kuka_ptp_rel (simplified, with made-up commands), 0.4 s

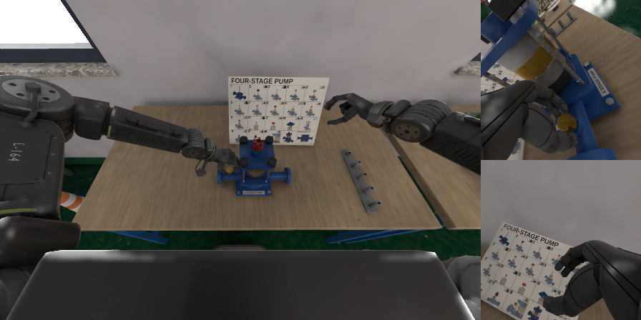R joints 77 87 -85 120 68 -21 51, 517 -284 1092, 30 50 -81, 94 0 34, 38, tips 13 14 104, 20 65 105, 5 64 105, -8 34 55, -17 33 50. L joints 95 33 -131 109 79 -16 3, 429 42 891, 0 1 -100, -23 97 1, 32, tips 13 -18 104, 20 -62 106, 5 -62 105, -8 -34 53, -18 -33 48. Torso joints 783. Base. Head 0 57. Camera 123 -3 1440, 54 0 -84, 0 -100 0

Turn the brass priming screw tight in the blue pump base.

R: PTP_REL {A1 0.59, A2 0.09, A3 -0.61, A4 -0.12, A5 0.52, A6 0.14, A7 -0.48}
R: GRIP(38.4)
L: PTP_REL {A1 -19.15, A2 4.78, A3 20.56, A4 9.11, A5 -36.48, A6 -32.01, A7 46.96}
L: GRIP(25.9)
L: SET_thumb({thumb_x -0.2, thumb_y -4.9, thumb_z 0.1})
L: SET_index({index_x 0.0, index_y 6.5, index_z 0.1})
L: SET_middle({middle_x 0.0, middle_y 4.7, middle_z 0.7})
L: SET_ring({ring_x -1.0, ring_y 0.0, ring_z 1.6})
L: SET_little({little_x -0.5, little_y -0.1, little_z 1.2})
